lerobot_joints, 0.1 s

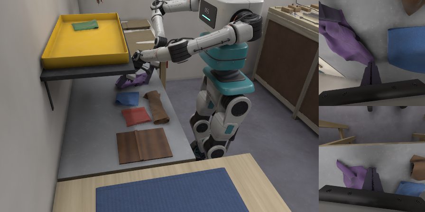R joints 77 40 -113 118 -135 70 103, 417 -171 17, 32 -6 -95, 20 98 1, 3. L joints 75 1 -108 65 57 -36 -103, 586 -125 38, 45 -41 -80, 22 91 -35, 2. Torso joints 403. Base. Camera 657 1172 756, -19 -80 -56, -97 22 1
{"right_j1.pos": 76.9, "right_j2.pos": 40.2, "right_j3.pos": -113.3, "right_j4.pos": 117.6, "right_j5.pos": -135.3, "right_j6.pos": 70.4, "right_j7.pos": 103.3, "right_grip.pos": 2, "left_j1.pos": 75.1, "left_j2.pos": 1.3, "left_j3.pos": -108.1, "left_j4.pos": 65.3, "left_j5.pos": 57.2, "left_j6.pos": -35.6, "left_j7.pos": -102.6, "left_grip.pos": 2, "t1.pos": 402.8, "forward.pos": 0.0, "left.pos": 0.0, "turn_left.pos": 0.0}

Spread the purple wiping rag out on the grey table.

{"right_j1.pos": 76.8, "right_j2.pos": 40.2, "right_j3.pos": -113.4, "right_j4.pos": 117.3, "right_j5.pos": -135.1, "right_j6.pos": 70.2, "right_j7.pos": 103.1, "right_grip.pos": 0, "left_j1.pos": 75.1, "left_j2.pos": 1.3, "left_j3.pos": -108.1, "left_j4.pos": 65.2, "left_j5.pos": 57.3, "left_j6.pos": -35.6, "left_j7.pos": -102.8, "left_grip.pos": 0, "t1.pos": 402.7, "forward.pos": 0.0, "left.pos": 0.0, "turn_left.pos": 0.0}
